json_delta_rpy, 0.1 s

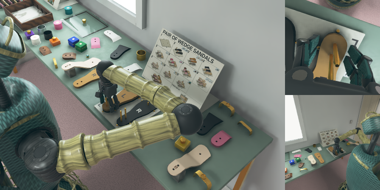R 497 16 35, 0 0 -100, -1 100 0, 71. Base. Camera -60 -898 1138, 46 54 -70, 76 -65 0

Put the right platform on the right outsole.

{"arm": {"position": {"x": 0.8, "y": -0.5, "z": 7.0}}}
